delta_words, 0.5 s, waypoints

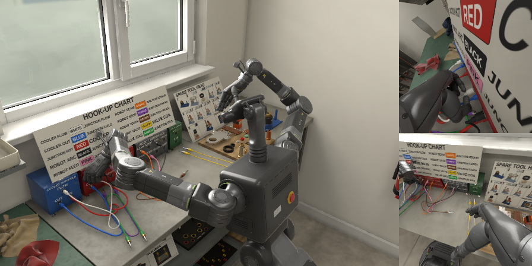R 148 643 1466, -15 79 -60, -70 34 62, 96, tips 15 -12 123, 21 106 124, 4 106 125, -13 107 122, -28 104 102. L -439 897 1214, -14 98 12, 64 0 77, 2, tips 18 -34 106, 18 -60 107, 6 -43 72, -10 -40 62, -21 -39 56. Base. Camera 974, 1 47 88, 100 -2 0

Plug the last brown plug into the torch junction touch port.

R right 0 tipaway 0t500500500 L right 15 up 29 near 10 cw 4 open 7t500505500i499495501m500500503r500500504l500500503
